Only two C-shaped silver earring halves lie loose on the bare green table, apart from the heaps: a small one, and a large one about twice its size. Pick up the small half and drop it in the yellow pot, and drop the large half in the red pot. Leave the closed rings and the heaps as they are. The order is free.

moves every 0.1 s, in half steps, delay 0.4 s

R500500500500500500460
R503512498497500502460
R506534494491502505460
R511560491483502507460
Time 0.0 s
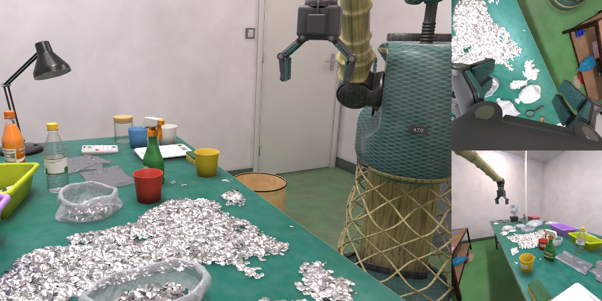C515 R547521464501600500594499466112e590438574

R514578487478502510460
R515588486477502511464
R517594485477504511500
R517596485475504512500
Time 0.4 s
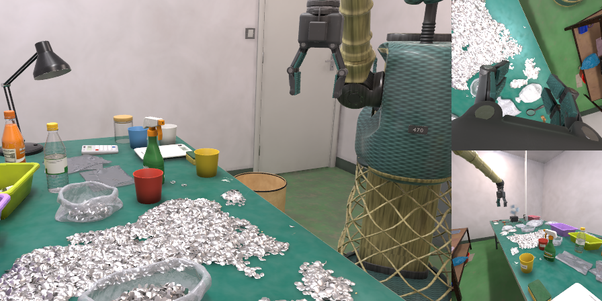C515 R548526463498600495594500465066e591438574

R517596485474502511500
R518596487474502511500
R515596486474504511500
R515596486472504512500
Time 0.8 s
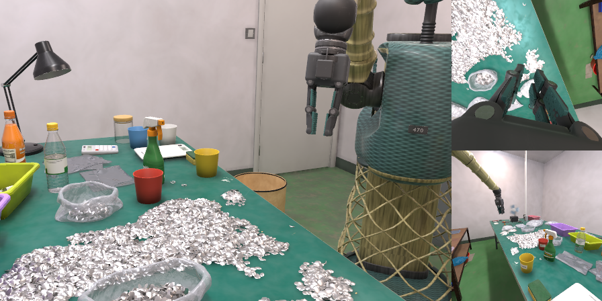C515 R551546460490597478593501463022e595437574

R516596488472502512500
R516596488475502512500
R515596486474502511500
R515590489476502510500
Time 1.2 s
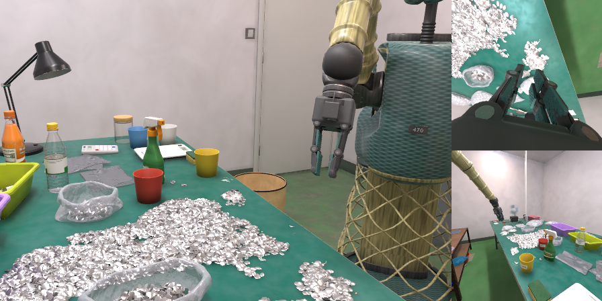C515 R554567457482590460592501460022e599439568

R511580491477502509500
R509564492482502508500
R507550496487502505500
R505530497492500502500
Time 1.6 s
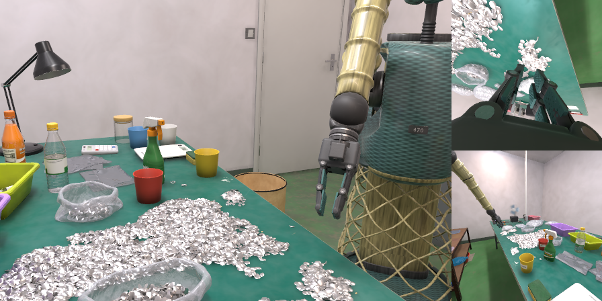C515 R558588454474579444591501458022e604448556

R502512499497500502500
hold
R503498501
hold
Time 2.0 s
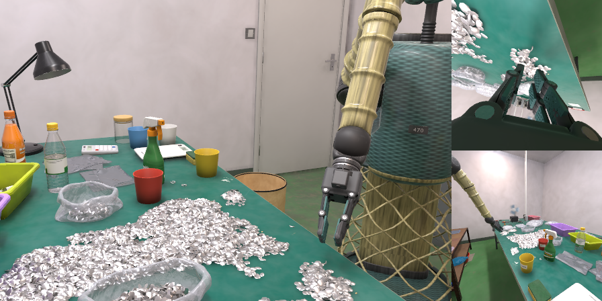C515 R559601453469570436590500457022e608458546

R498510501
R497526499
R496538498500502500500
R497542499
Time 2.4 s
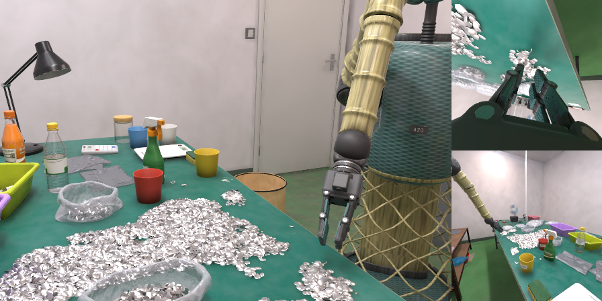C515 R559602453469569435590500457022e609459544

R500532500
R500520500
R500512500
R501510502
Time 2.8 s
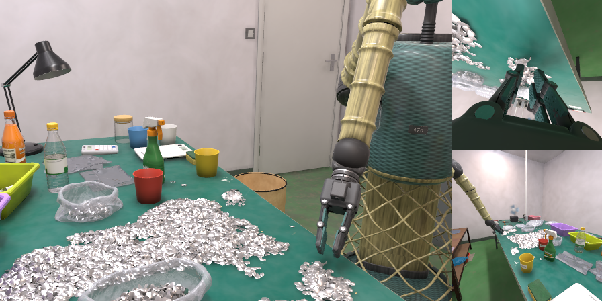C515 R559608452468569435590500456022e608463541

hold
hold
R498510501502500499478
hold
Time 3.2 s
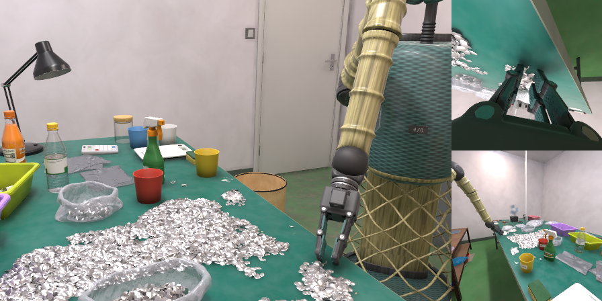C515 R559612452468569435590500456022e607466539

hold
hold
hold
hold
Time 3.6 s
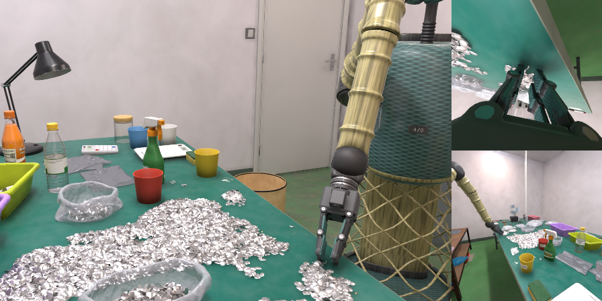C515 R558612452468569435590499456012e606466539

R503506501
R504500502
R505494504
R504488511
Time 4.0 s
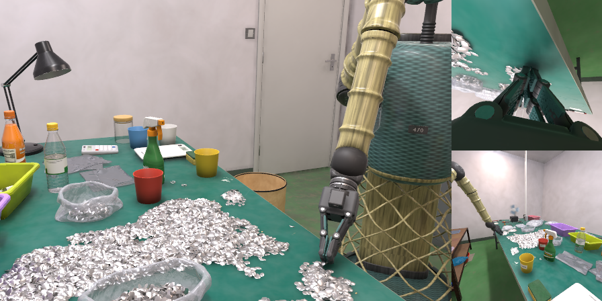C515 R558612452468569435590500456002e606466539

R506482518
R507470519
R507460519
R505452516
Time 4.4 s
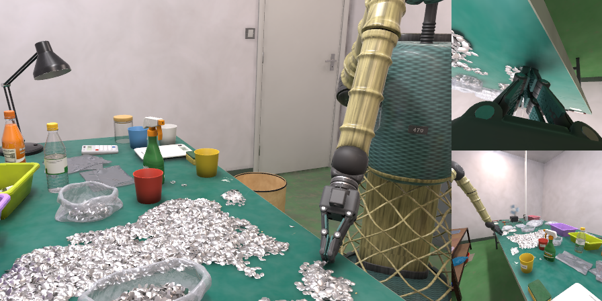C515 R559611453469569435590500456002e607466539

R503454512
R501472506
hold
hold
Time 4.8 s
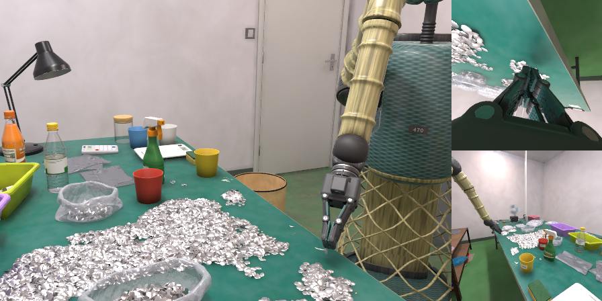C515 R560604457469569435590500456002e608460544

hold
hold
hold
hold
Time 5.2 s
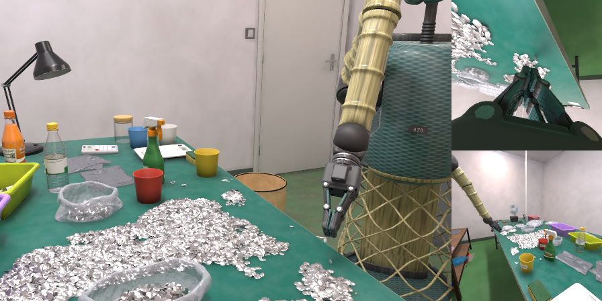C515 R560599458469570435590500456002e609455548

hold
hold
hold
hold
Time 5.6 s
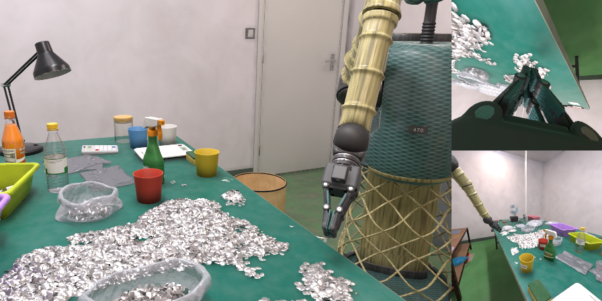C515 R560599458469570435590500456002e609455548

hold
hold
R504522502
R507544505
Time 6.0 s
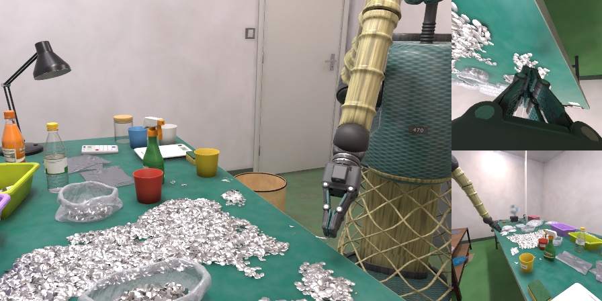C515 R560599458469570435590500456002e609455548

R505546504
R500536504
R493522504
R485516502
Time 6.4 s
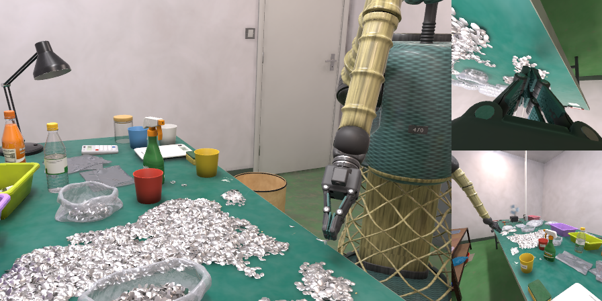C515 R561602459469570435590500456002e609456547

R482512497
R482508497
R483506498
R484504500
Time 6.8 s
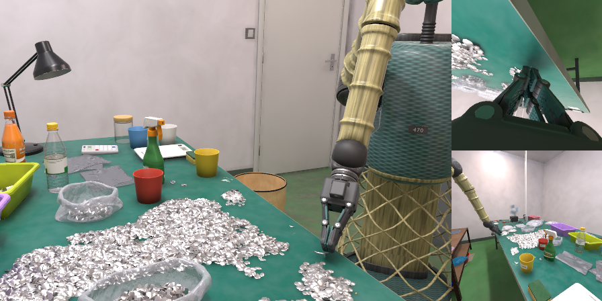C515 R560610460468569435590500456002e607461542

R486502499
R486498499
R486492499
R487486501
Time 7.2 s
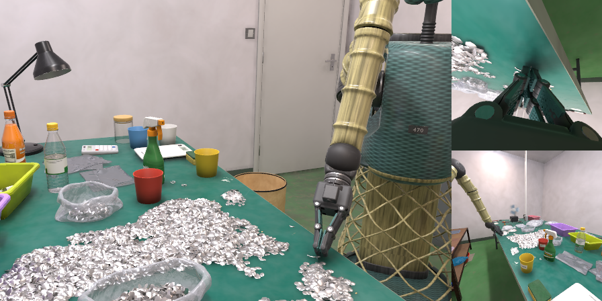C515 R556612459469570435590500456002e603463541

R488472507
R488460512
R487450517
R485450518
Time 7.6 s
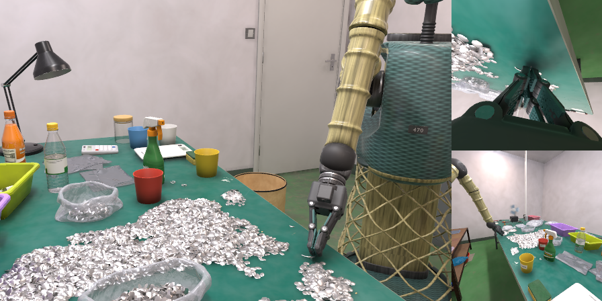C515 R553611459469570435590500456002e600463542

R491470512
hold
hold
hold
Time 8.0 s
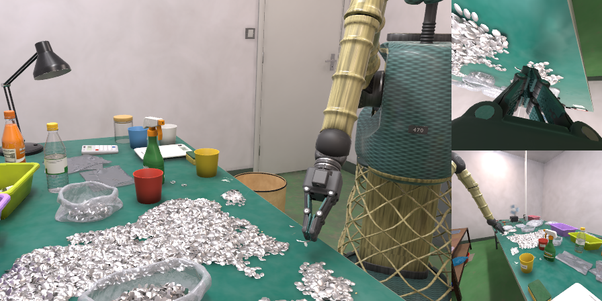C515 R550602462469569435590500456002e598457548

hold
R500498500
R500498500
hold
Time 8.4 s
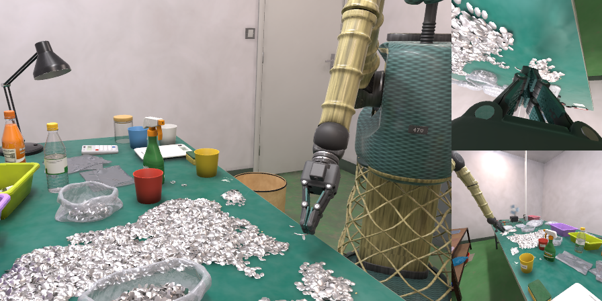C515 R549600462469570435590500456002e597454551

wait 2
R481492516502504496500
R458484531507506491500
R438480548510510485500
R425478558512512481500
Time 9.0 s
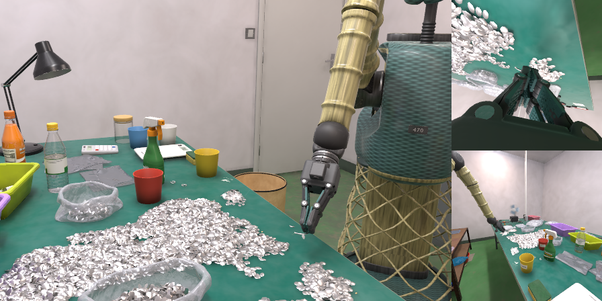C515 R549599463469569435590500456002e597454551

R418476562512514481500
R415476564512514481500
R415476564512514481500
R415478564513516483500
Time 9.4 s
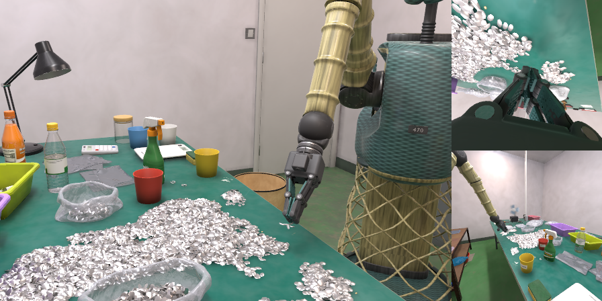C515 R538596470471575441587495450002e588451558

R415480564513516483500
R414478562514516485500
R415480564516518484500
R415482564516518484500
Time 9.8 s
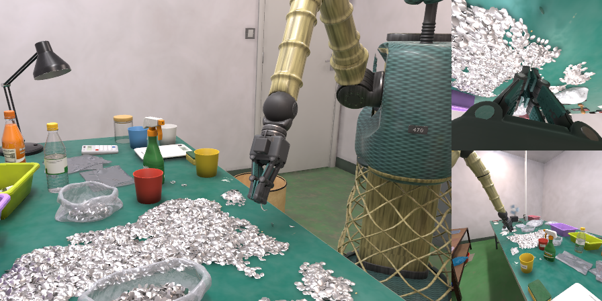C515 R519591484477584451580488441002e568446575

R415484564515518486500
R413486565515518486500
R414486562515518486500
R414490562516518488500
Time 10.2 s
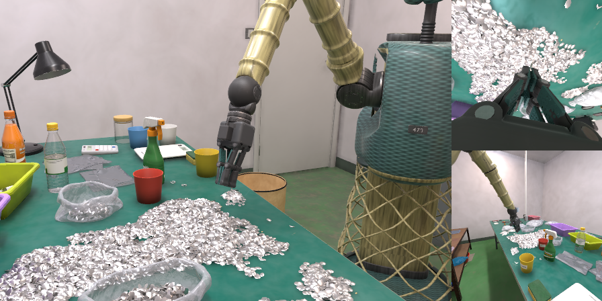C515 R500586498483591463570485430002e556446588

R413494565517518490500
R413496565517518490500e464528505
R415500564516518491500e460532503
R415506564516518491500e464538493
